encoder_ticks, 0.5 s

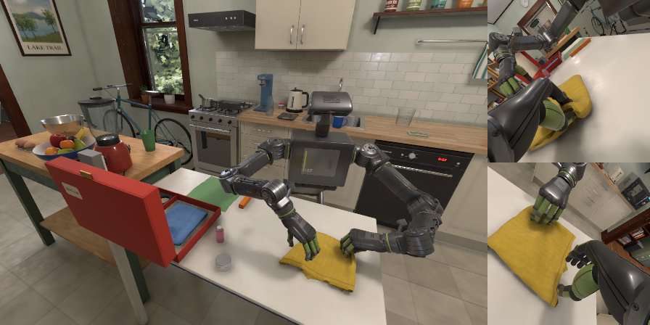R joints 76 37 -60 89 89 -75 -18, 535 -103 881, 1 1 -100, 41 91 2, 50, tips 15 14 124, 21 80 126, 4 79 125, -13 80 122, -28 81 109. L joints 64 35 -59 80 122 -81 -72, 461 74 826, -13 -36 -93, 31 87 -38, 3, tips 15 -35 124, 21 -52 126, 6 -52 126, -13 -45 120, -28 -49 109. Torso joints 273. Base. Camera 1088 -211 1469, -88 -14 -45, -17 99 1
2911,2465,1367,3061,3058,1199,1842,50,15,14,124,21,80,126,4,79,125,-13,80,122,-28,81,109,2778,2448,1378,2956,3440,1128,1232,3,15,-35,124,21,-52,126,6,-52,126,-13,-45,120,-28,-49,109,273,0,0,2048

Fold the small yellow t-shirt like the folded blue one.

2873,2471,1378,3060,3074,1229,1785,70,15,4,124,21,90,126,4,89,125,-13,90,122,-27,89,109,2778,2448,1378,2957,3440,1128,1231,0,21,-77,99,18,-24,111,5,-38,118,-12,-41,118,-28,-50,109,273,0,0,2048
